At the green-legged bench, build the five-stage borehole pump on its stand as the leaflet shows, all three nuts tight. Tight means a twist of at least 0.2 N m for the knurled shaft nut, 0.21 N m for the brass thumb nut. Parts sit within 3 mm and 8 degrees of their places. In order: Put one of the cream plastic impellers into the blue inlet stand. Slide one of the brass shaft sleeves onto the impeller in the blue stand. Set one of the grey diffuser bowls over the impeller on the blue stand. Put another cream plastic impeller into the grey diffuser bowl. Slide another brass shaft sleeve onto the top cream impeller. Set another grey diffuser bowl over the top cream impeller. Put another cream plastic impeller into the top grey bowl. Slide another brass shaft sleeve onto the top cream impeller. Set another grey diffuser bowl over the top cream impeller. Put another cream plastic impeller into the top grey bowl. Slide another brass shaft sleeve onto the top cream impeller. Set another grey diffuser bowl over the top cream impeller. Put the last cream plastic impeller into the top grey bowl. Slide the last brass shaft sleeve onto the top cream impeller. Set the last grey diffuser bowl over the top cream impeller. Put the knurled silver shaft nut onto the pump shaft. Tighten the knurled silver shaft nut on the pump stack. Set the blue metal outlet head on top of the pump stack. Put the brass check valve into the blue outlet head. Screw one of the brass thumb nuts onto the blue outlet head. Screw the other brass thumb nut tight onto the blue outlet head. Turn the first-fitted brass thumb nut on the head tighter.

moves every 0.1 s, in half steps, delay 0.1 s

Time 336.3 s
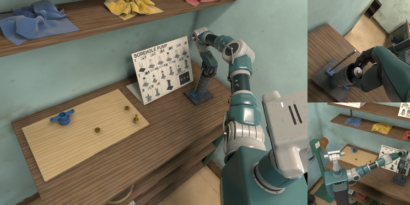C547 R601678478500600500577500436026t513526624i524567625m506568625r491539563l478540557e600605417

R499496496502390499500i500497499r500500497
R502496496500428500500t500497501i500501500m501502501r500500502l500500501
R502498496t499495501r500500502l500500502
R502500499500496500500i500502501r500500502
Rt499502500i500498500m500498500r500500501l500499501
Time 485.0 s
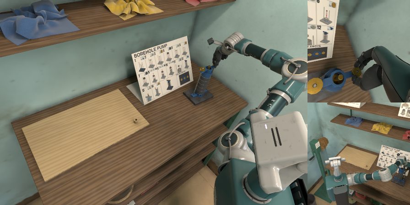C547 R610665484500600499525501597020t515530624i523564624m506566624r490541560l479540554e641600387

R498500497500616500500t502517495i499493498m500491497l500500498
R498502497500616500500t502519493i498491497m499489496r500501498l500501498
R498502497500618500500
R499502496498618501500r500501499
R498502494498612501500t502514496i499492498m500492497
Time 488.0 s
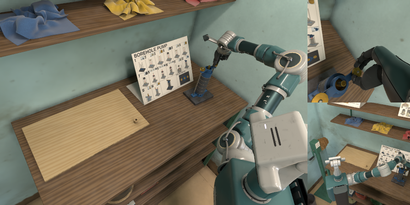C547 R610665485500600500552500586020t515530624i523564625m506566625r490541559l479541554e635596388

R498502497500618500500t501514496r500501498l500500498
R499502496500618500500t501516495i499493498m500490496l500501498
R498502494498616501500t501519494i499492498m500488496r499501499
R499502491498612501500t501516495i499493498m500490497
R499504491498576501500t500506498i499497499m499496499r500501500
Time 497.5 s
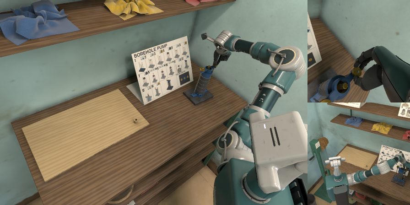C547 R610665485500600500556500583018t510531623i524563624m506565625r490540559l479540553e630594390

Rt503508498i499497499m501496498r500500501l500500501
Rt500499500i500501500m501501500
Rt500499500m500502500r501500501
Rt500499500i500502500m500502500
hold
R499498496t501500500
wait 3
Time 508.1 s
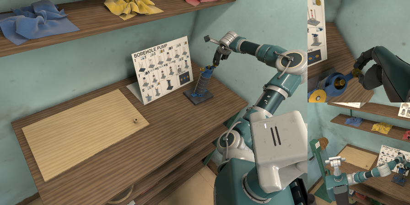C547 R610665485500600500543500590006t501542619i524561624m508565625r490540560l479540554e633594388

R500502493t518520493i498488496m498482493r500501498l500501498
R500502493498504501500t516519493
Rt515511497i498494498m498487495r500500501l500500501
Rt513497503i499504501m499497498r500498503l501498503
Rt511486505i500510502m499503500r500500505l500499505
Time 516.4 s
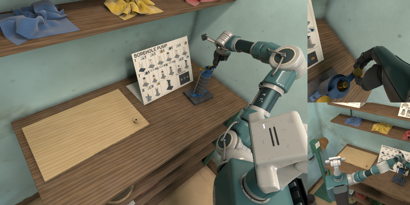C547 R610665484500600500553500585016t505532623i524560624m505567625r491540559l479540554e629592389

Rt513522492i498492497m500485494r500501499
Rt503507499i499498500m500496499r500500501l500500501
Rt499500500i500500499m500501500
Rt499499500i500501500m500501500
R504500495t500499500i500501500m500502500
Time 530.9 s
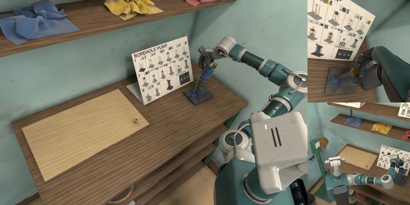C547 R590665471500600499494501600017t510530624i525562625m506564625r491540560l480539554e651615388

R499500498502548499500t511527490l500501498
R499500498t512528489i498488496m499485493r500501498
R499500498500506500500t511526490i498489496m500486494
Rt505513497i499494499m500493498
Rt499500500i499500500m499500500r500500501l500499501
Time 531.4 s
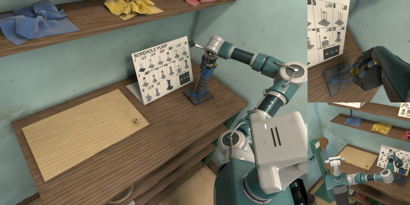C547 R590665471501600500534500594018t511529624i525563625m506563625r490541557l479540552e644609392

Rt499499500i499501500m499501500
Rt499499500i499502500m500502500
Rt500499500i500502500m500503500
Rt500498500i500503500m500504500
Rt501497500i500503500
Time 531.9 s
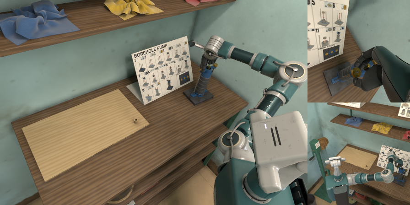C547 R590665471500600499535500594024t509526624i524565625m506566625r490541558l478539553e643609392

Ri500502500
Rt503499500r500500502l500500503
Rt503501500
Rt504501500m501500500r500499505l501499503
Rl501499503
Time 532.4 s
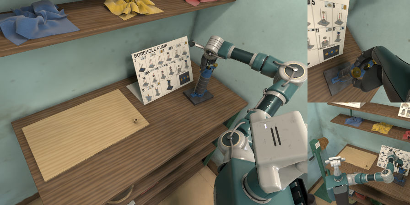C547 R590665471500600499535500594029t512524624i524568625m506568625r490541560l478539555e643609392

Rt502501500r500500504l501500502
Rr500501503l500500502
Rr500500502
Rr500500502l500500501
Rl500501501
R499500498500498500500e504512505
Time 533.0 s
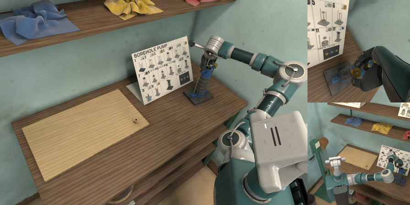C547 R590665471500600500535500594028t515525624i524568625m507568625r491540566l479538559e644609392

R500498497500470500500
R499498496500436500500
R502496496500414500500
R502498496500410500500e545560484
R502500499501436502500
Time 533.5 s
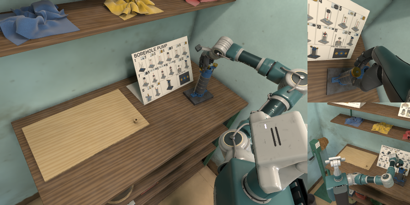C547 R590665471501600499490501599028t515525624i524568625m507568625r490540566l479539559e650615388

R499500498501470502500
hold
Rt500501500i500499500m500498500
Rt500505500i500495500m500495500
Rm500495500
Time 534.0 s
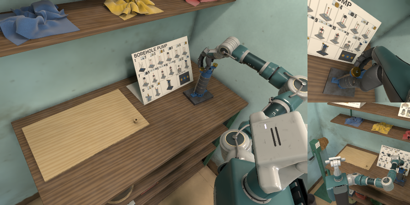C547 R590665471500600500469500595026t515526624i524567625m507567625r490540566l479539559e655621387

Rt500505500i500495500m500494500
Rt501504499i499498499m500497499
Rt502518494i498492497m499492496r500500498l500500498
Rt503531488i497485495m499486493r500500497
Rt504535485i497483494m499483492l501500497
R499498498500502500500i497482494m499483492r500500497
R499498498500528500500t504534485r499500497l501501498
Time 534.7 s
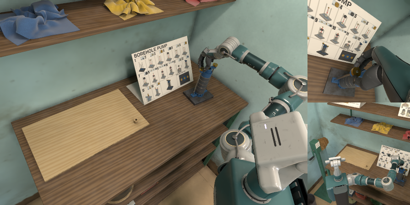C547 R590665471500600500469500595019t515530624i524564625m506564625r491540564l479539557e654621387

R497500500500562500500l501501498
R499500498500584497500r500500497l500500498e454448521
R499500498500588497500t507533486m500484493l500500498
R500500500500564500500t508531487i498484494r500501497l500500498
R502500499500532500500i498485495m500484493r500501497l500501498
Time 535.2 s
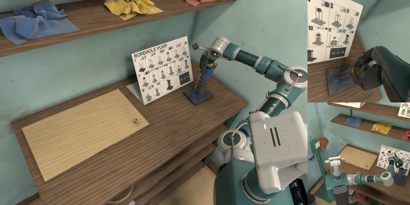C547 R589665471500600499519501598018t511530624i523563625m505564625r490540560l479540554e647611390

R500500497500510500500t509530488i498487495m500485493l500501498
R500500497500504500500t508525491i498489496m500487495
Rt503511497i499495498m500494498r500500501l500500501
Rt500499500i499500500m499500500
Rt500499500i500501500m499501500
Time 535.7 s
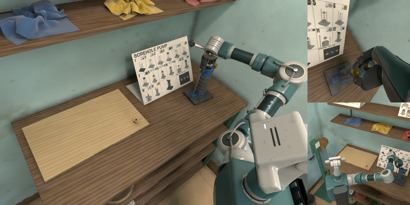C547 R589665471500600500534500594019t511529624i524563625m507564625r490541557l478541552e644610392

Rt500499500i500502500m499502500
Rt500499500i500502500m500502500
Rt500497500i500504500m500504500
Ri499503500m500502500
Rt501497500r500500501l500499501
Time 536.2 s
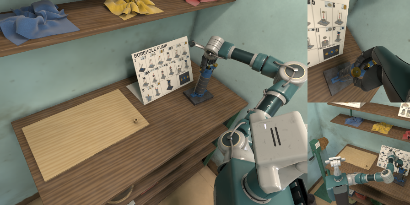C547 R590665471500600499534500594025t510526624i524566625m506567626r490541558l478541553e644610392

Rt503499500r500500502l500500502
Rt504500500l500500502
Rt503501500r500500502l500500502
Rt502501500r500500502
Rl500500502
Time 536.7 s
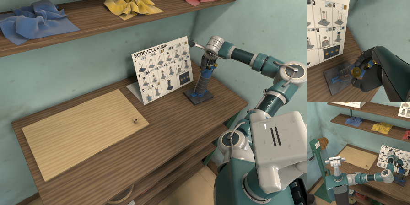C547 R590665471500600499534500594029t514524624i524568625m506569626r490541561l478540555e644610392

Rr500500502
R499498498500498500500l500500502
R499498498500466500500r500500502
R500498497500424500500r500500502
R502498496500400500500l501500501e560564477
R505498496501396502500r500499502l501499502
R502498499501414502500l501500501
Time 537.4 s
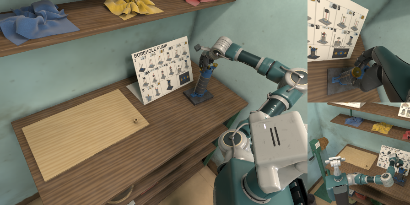C547 R589665471500600499492501600028t514525624i524568625m506569626r490541564l478540558e651616388

R499498498503452500500l500499501
hold
R495500496500498500500
Rt501504500i500496500m501495499
R499500498
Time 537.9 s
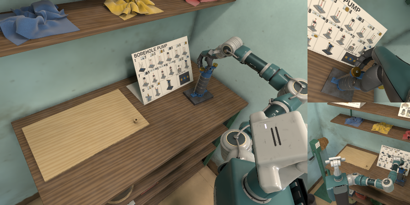C547 R590665471500600500454500589029t514525624i524568625m506569626r490540566l478539560e656624387

Rt501504500i500496500m500495500
Rt500502500i500499500m500499500
Rt501516496i499493498m499493497r500500498l501500498
Rt503528489i498486495m499487493r500500497
R499498498500514500500t504534485i498483494m499483492l501501497
R499498498499550498500m500484493r500500497e482464503
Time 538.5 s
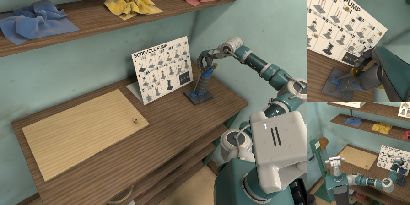C547 R590665471500600500454500589019t515530624i524565625m506564625r491540564l479539558e656625387

R497498500499584498500i497482494m500483493r500500497l501500497e472464515
R497498500502604499500l500500498e457464529
R497500500502604499500t507532486i496483494r500500497l500500498
R499500498502572499500t510532486i497485494l500500498
R500500497500532500500t511531487i497486495r499500497l500501498
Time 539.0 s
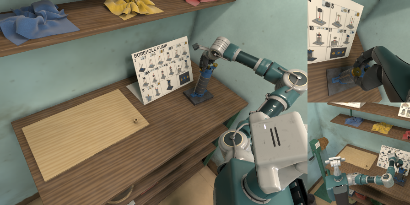C547 R589665471500600499519500598018t509531623i525562625m506565625r491540560l479540555e648615391

R502498499498510501500
Rt510523492i497491497m499487495r500501499
R500500497500502500500t503508498i499497499m500496499r500500501l500499500
Rt499500500i500501500m500501500r501500501l500499501
Rt500499500m500501500
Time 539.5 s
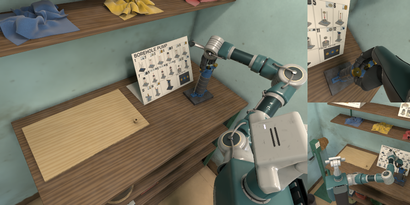C547 R589665471500600499534500594018t509530623i525562625m506565625r490540558l479540553e645613393

Rt500499500i500502500m500502500
Rt500499500i500502500m500502500
Rt500497500i500503500m500503500
Rm500501500
Rt501497500r499500501l501500501
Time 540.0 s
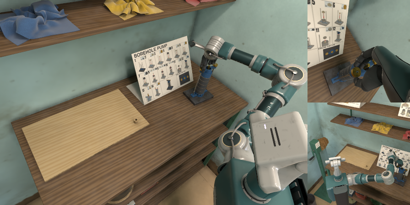C547 R590665471500600499534501594025t508527624i525566625m507568625r491540559l478540553e645613393

Rt504499500i499501500r499500502l501500503
R499498498t505500500r499501504l500500504
Rt505501500r500501504
Rt503501501r500500504l500500503
Rr500500502
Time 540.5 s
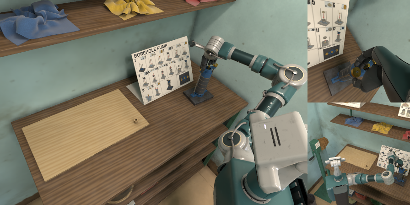C547 R590665471500600499534501594028t513525624i524567625m507568625r490541562l478540557e645613393

Ri499501500r500500502
R498498497500494500500t501500500l500500501
R498498497500464500500
R500498497500430500500r500500501
R503498498500412500500e549554479
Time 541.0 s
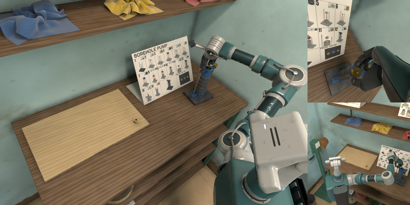C547 R589665471500600499525501597028t515525625i523568625m507568625r490540565l478539559e647614392

R503498498501414502500
R499500498501444502500
R499500498502476499500
R495498496
Rt500503500i500499500m500497500
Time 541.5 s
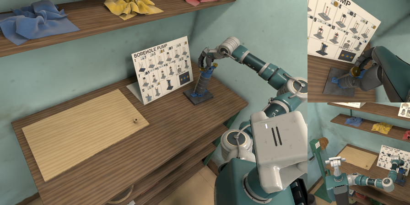C547 R590665471500600499470501595028t515525624i523568625m507568625r490540566l478539559e655624388

Rt500505500i500493500m500495500
Rt500505500i500491500m500495500
Rt500501500i500499500m500499500
Rt501514496i499497498m499494497r500500499l501500499
Rt503527490i498490496m499488494r500500497l501500497
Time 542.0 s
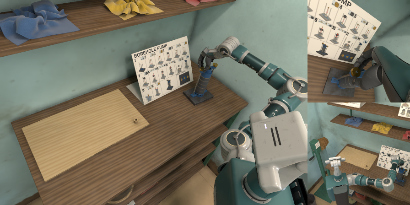C547 R590665471500600500469500595023t515527625i524565626m507565626r490540566l478539559e655624388

R499500498500506500500t504536484i498484494m499483492
R499500498500536500500r500500497
R497498500500568500500t505534485i498483495m499483493r500500497l500500498
R494498499500586500500i497483494l500500498e454454526
R494500499500584500500t507530488i497484495m500487495r500500497l500500498
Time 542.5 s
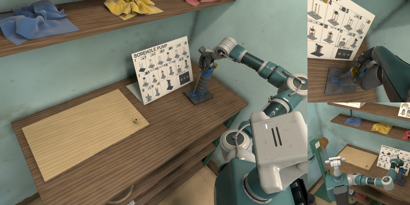C547 R590665471500600499492501600017t512531624i525565625m505562624r490540562l479540556e652618388

R497500500502558499500t511533485i497484494m501485493r500500497l500501498
R497500500502526499500t513532486i497485495l500501498
R499498498500508500500t515531487i497487495m500485493r500501497l500501498
R499498498498504501500t512523492i497490497m499489496r500501499
Rt504508498i499497499m499496499r500500501l500500501
